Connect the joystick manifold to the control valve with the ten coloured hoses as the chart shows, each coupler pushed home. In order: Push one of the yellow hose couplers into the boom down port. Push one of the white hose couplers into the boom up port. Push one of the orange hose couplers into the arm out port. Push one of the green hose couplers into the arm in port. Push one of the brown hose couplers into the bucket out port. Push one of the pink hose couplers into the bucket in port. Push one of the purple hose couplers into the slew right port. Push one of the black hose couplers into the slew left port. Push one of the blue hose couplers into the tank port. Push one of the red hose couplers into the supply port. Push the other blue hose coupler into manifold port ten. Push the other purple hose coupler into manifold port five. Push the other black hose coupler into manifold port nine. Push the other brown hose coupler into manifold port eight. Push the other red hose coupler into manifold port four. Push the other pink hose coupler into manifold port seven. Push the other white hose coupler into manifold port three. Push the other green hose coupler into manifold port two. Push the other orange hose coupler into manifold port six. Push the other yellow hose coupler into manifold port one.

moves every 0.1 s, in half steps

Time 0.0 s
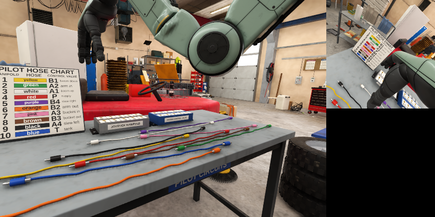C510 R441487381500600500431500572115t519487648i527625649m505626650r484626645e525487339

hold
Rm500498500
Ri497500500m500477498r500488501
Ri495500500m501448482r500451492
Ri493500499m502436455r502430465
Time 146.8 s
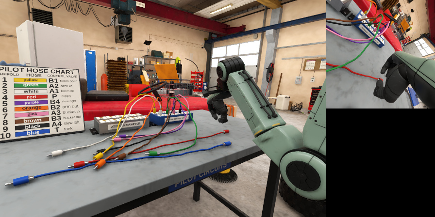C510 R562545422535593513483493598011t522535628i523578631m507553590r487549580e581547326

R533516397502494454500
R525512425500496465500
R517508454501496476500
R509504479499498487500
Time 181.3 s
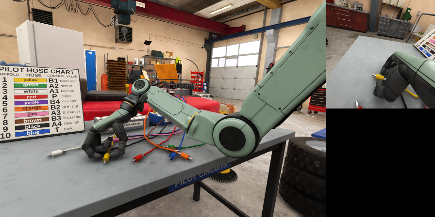C510 R456564364509592462403500476011t522535629i524578630m508553589r486548579e546533347

R502512499
R502512499499500498500
hold
Rr500500502
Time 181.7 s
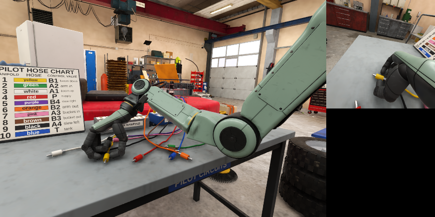C510 R456564364508593464403499476011t522535629i524578630m508553589r486548579e546533347

hold
Rt500502500i500497500r500500501
R504508498t500504500i501495500
hold
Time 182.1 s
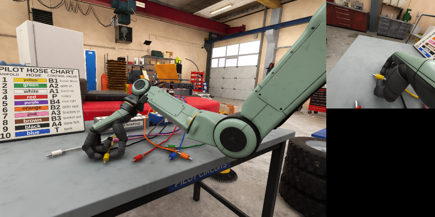C510 R456564364508593464403499476008t523537629i524575630m508553589r486548579e546534346

Rt500503500i501495500
Ri500495500
Ri500495500
Rt500501498i500497498
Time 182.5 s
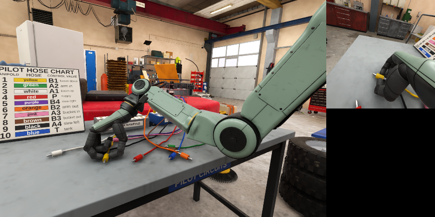C510 R456564364509593464403499476004t522539629i524570631m508553589r486548579e546534346

Rt501510494i502490494m500500497r500501498
Rt502519489i503484489m500499496r500500497
R502508499t503520489i504483489r500500497
Rt503521490i502481489m500500496r500500497
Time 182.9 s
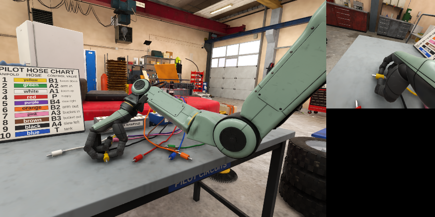C510 R456564364509593463403500476001t522540627i529569630m508552586r486549576e546534347

Rm500500496r500500497
Ri504480488m500500496r500501497
Ri504480488
R502506499t503514493i503486492m500500501r501500500
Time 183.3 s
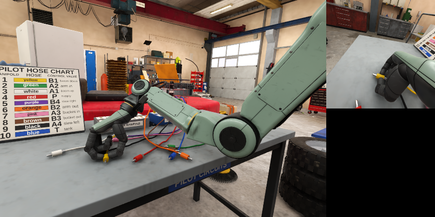C510 R456564364509592463403500476000t522541627i524569630m508552581r486550572e546534347

Rt501503498i500498497m500499504r500498504
Rt500496501i498507500m500498505r500498505
Rt500494501i498508500m500499505r500498505
Rt500494502i499508501m500501504r500500504
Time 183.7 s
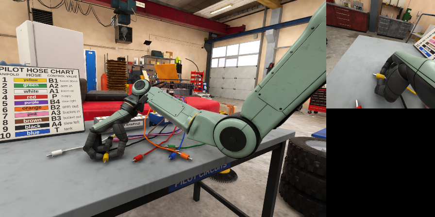C510 R457564364509592463403500476005t522538628i524574630m508550586r487548576e546534347

Rt500497501i499503501m500502504r500500504
Rm499502504r500501504
Rt500501500i500499500m499502504r500501504
Rr500502504
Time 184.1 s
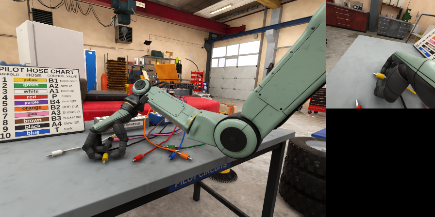C510 R457564365508593463403499476010t522536629i523578631m508552591r487548579e546534346

Rm500502502r500502504
Ri500499500m500501501
Rt500502500i500496500m500500499r500500501
Rt500504500i501495500m500499498
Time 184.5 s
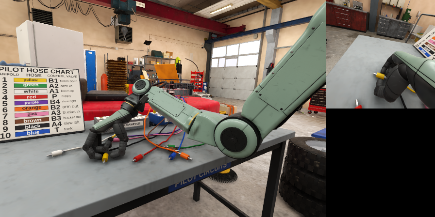C510 R457564365508593463403499476009t522536629i523577631m508553591r487549580e546534346

Ri501495500
Ri501495500r500500501
Ri500495500
Rt500500498i500496498r500500501
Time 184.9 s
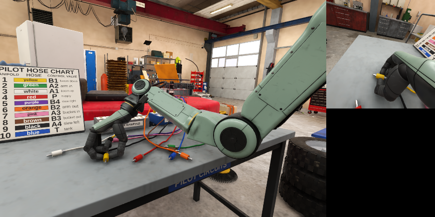C510 R456564364509593463403500476003t522539629i524571631m508552590r487548579e546534346

Rt501511494i502488493m500500497r500501498
Rt503520490i504481489m500500496r500500497
Rt503522489i504480488r500500497
Rm500500496r500500497
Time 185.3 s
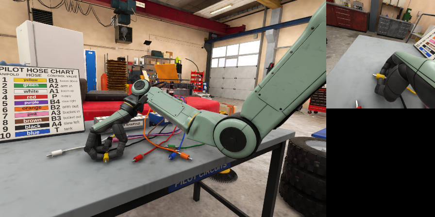C510 R456564364509593463403500476001t522541628i525568630m508552586r487548576e546534346

R502504499i504480488m501500496r500500497
Rt503521489r500500497
Rm500500496r500501497
Rm500500496r500501497
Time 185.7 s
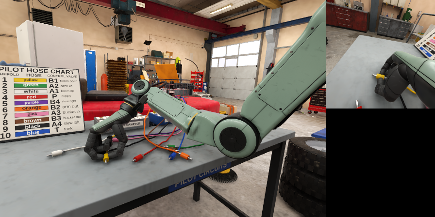C510 R456564364509592463403500476001t522541628i525568630m508553582r487549572e546534346

hold
Rm500500497r499501497
hold
Rm500501497
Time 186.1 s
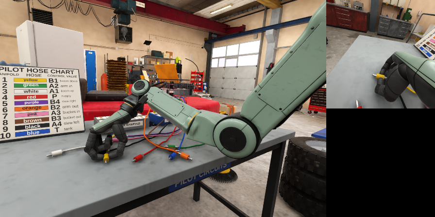C510 R456564364509592463403500476001t522541628i525568630m508553578r486551569e546534346

Rr500501499
hold
hold
hold
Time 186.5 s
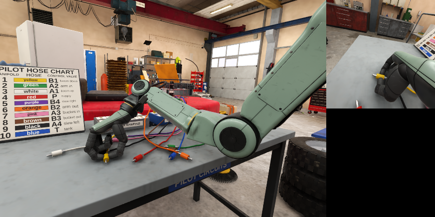C510 R456564364509592463403500476001t522541628i525568630m508554576r486552568e546534346

R501496502
R498488501
R491474499500502500500t503520490i504481489r500500499
R485462500500508500500t503516492i503485492m500501499r500501498
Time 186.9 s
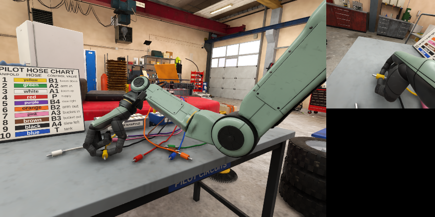C510 R455560364509592462403500477001t522541628i524568630m508554576r486552567e545533347

R476462499500518500500t502512495i502489495m500501498
R465468500500528500500t502510496i502490495m500500499
R458482498500540500500t502512494i503488493r500500501
R456494499500550500500t502514493i503486492m500500501
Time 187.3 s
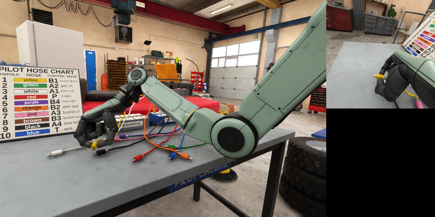C510 R447555364500592461400501503002t522541628i526569631m508554574r486552566e544533345

R459504496500552500500t502517491i503484490m500500501
R462510497501548502500t503519490i502482489
R467520499501538502500t503521489i503480488
R475528497500526500500t503521488i504480487
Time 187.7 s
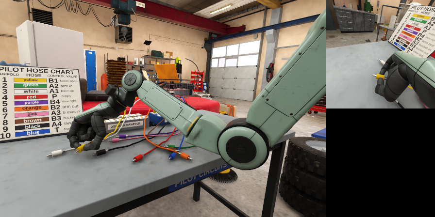C510 R438558364487592463406501535001t522541628i525568630m508554575r486552567e546536339

R482532499501516502500
R489530500i504480487
R496524500
R497516499t503520489i503481488
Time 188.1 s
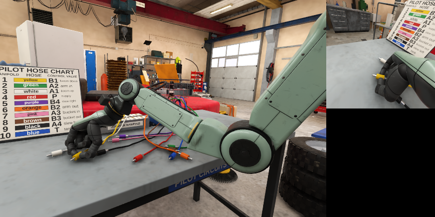C510 R436564363485592464408500539001t521541628i524568630m508554575r486552567e546537337

R500508500t503516492i503485491m500500499r500500499
Rt502511495i502489494
Rt502510496i500490495
hold
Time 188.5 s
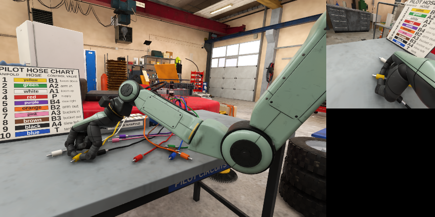C510 R436564363485592464408500539002t522540629i524568631m508554574r486552566e547537337

Rm500500501r500500501
Rt501506497i501494497
Rt500501500i500499500m500500499r500500499
Rt500499500i500501500m500500499r500500499
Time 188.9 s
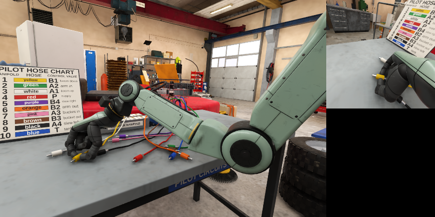C510 R436564363485592464408500539004t521539629i524569631m508554574r486552566e547537337

hold
Rt500499499i500500499
Ri500501499
Rt500496500i499504499
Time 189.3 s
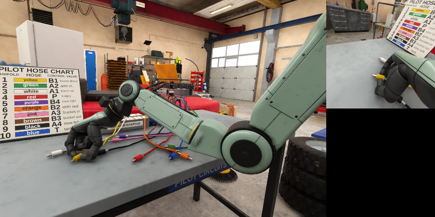C510 R436564363485592464408500539006t521538628i524571631m508554574r486552566e547537337

Rt501493500i499509499m500499506r500498506
Rt501495500i499507500m500498510r500497509
Rt501500500m500500509r500499508
Ri500500501m500500507r500499507
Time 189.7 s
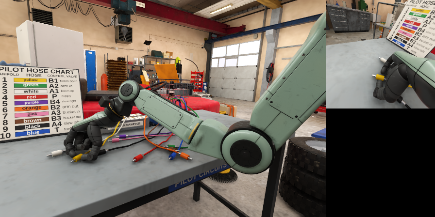C510 R436564363485592464408500539014t522533629i523578630m508553584r486550575e547537337

Ri500499500m500500506r500499505
Rt500501500
Rt500501500m500500503r500499502
hold
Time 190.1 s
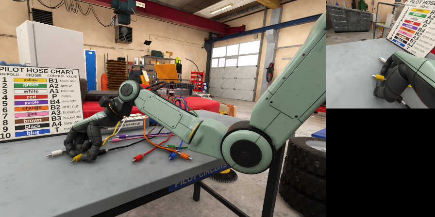C510 R436564363485592464408500539011t522535629i523578630m508553589r486548579e547537337

hold
R500496500
R500484500e498482501
R500468500e498464501
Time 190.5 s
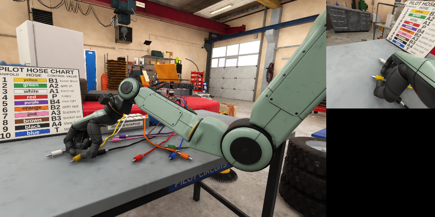C510 R436561363485592464408500539011t522535629i523578630m508553589r486548579e547535337

R500458500e498456501
R500462500e500460500
R500472500e500470500
hold
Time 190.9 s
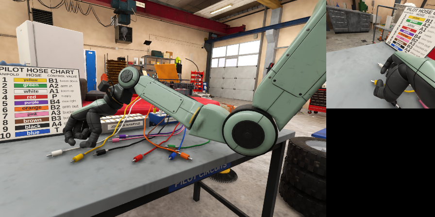C510 R436554363485592464408500539011t522535629i523578630m508553589r486548579e547527337

hold
hold
hold
R503498501
R516498502504496498500
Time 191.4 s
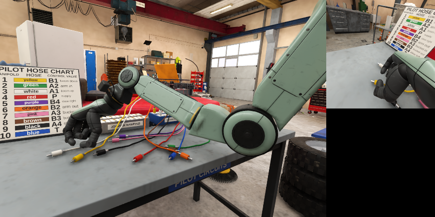C510 R436554363485592464408500539011t522535629i523578630m508553589r486548579e547527337

R534498503508488499500
R561496505513480501500
R586496507518472501500
R605496508522466500500
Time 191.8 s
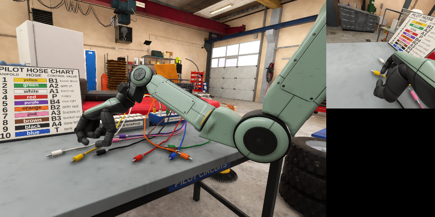C510 R449554365489595472403496525011t522535629i523578630m508553589r486548579e554530335

R614496508523462499500
R619496509525460498500
R619496510524460496500
R621498510524460496500
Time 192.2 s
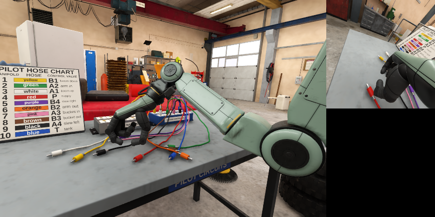C510 R475553368495599489400494495011t522535629i523578630m508553589r486548579e568535331

R619498509524460496500
R610498508523464497500
R596498507519468499500
R571498505514476496500
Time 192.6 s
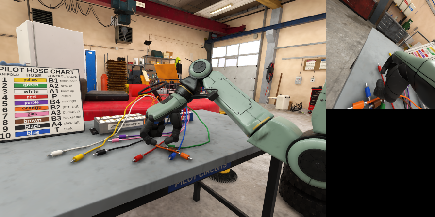C510 R500552370495600506405497468011t522535629i523578630m508553589r486548579e579537324

R545500505509484496500
R521500504
hold
R500500500
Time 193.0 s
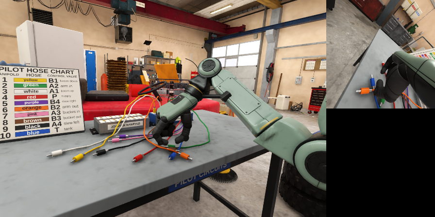C510 R506552371495599510408499461011t522535629i523578630m508553589r486548579e581537323

hold
R502502499
R509506501502494499500
R520512502504486500500
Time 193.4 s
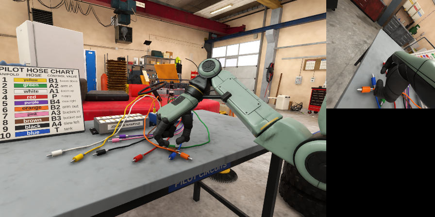C510 R507553371495599511409500458011t522535629i523578630m508553589r486548579e581537323

R533522506506478504500
R542530506506472504500
R536532504505474502500
R525532503505482502500
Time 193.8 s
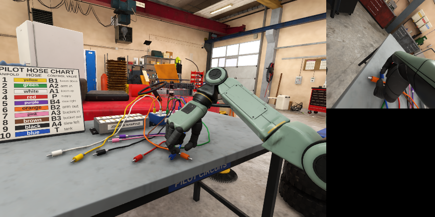C510 R515559372490599514419500442011t522535629i523578630m508553589r486548579e583537320

R513530501
R504524500500498500500
R500518500
R500512500
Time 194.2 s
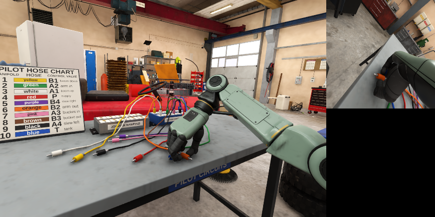C510 R516564372489598514420500440011t522535629i523577630m508553589r486548579e585537318

hold
hold
Rt500501500i500499501
Rt500504500i500496501
hold
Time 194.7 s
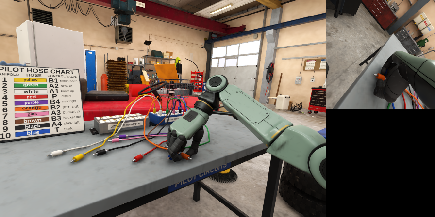C510 R516564372489598514420500440009t522536629i524576630m508553589r486548579e585537318

Rt500504500i500496501
Ri500496501
Ri500496501
Rt500500499i500497499
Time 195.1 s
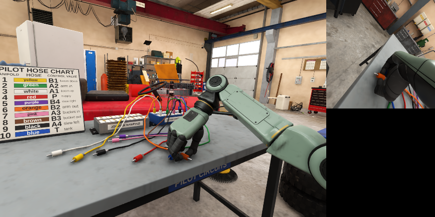C510 R516564372489598514420500440004t522539629i524572630m508553589r486548579e585537318

R501504502t501509495i502491495m500500497r500501497
Rt502517490i503484490m500500496r500500496
Rt503519489i504483490
Rt502518491i503483491m500500496r500500497
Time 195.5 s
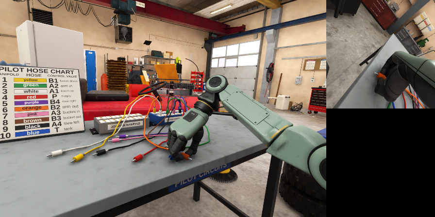C510 R516565373489598514420500440001t522541626i524570629m508553586r486548576e585537318

Rt502513495i503487494m500500496r500500497
Rt501509498i502490497m500500496r500501497
Rt501509497i499490496m500500496r500501497
Rt502512495i500488494m500500496r500501497
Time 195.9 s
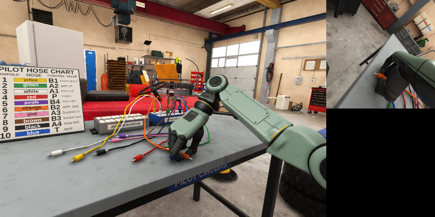C510 R516564373489598514420500440002t522541628i525570630m508553581r486549572e585537318

Rt502515493i502486493r500501497
Rt502517491i503484491m500500497r500501497
Rt503519490i504482490m500501497
Rt503519490i502481489r500501498
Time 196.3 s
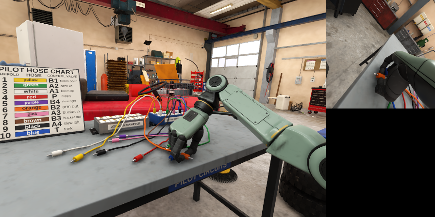C510 R516564373489598514420500440001t522542627i528569629m508553577r486551569e585537318

Rt504520490i501480489r500501499
Rt503519491i504482490r500501499
hold
Rt503520490i504481489
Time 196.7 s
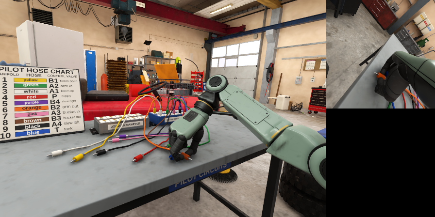C510 R516564373489598514420500440001t522541627i524569630m508554575r486552567e585537318

R500498500
R500490500
R492474497502506499500t503518492i504482490
R480458493500516500500t503514494i503486492m500501499r500501499
